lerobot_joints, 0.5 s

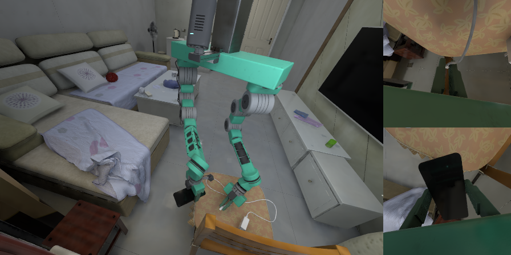R joints -49 11 57 27 39 -117 110, 376 198 603, 0 0 -100, 38 93 0, 74. L joints 45 -50 24 114 60 -82 -42, 305 351 538, 63 -16 -76, 23 97 -1, 10. Torso joints 51. Base. Camera 684 382 1334, -61 -48 -63, -67 74 9
{"right_j1.pos": -49.0, "right_j2.pos": 11.1, "right_j3.pos": 57.2, "right_j4.pos": 26.7, "right_j5.pos": 39.2, "right_j6.pos": -116.5, "right_j7.pos": 110.1, "right_grip.pos": 71, "left_j1.pos": 45.1, "left_j2.pos": -49.6, "left_j3.pos": 24.2, "left_j4.pos": 114.4, "left_j5.pos": 60.4, "left_j6.pos": -82.4, "left_j7.pos": -41.8, "left_grip.pos": 9, "t1.pos": 50.7, "forward.pos": 0.0, "left.pos": 0.0, "turn_left.pos": 0.0}

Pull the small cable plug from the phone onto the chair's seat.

{"right_j1.pos": -37.8, "right_j2.pos": -13.3, "right_j3.pos": 71.7, "right_j4.pos": 40.8, "right_j5.pos": 42.6, "right_j6.pos": -122.9, "right_j7.pos": 94.2, "right_grip.pos": 62, "left_j1.pos": 33.9, "left_j2.pos": -44.8, "left_j3.pos": 21.7, "left_j4.pos": 109.9, "left_j5.pos": 45.6, "left_j6.pos": -67.8, "left_j7.pos": -28.3, "left_grip.pos": 0, "t1.pos": 48.8, "forward.pos": 0.1, "left.pos": -0.2, "turn_left.pos": 0.0}
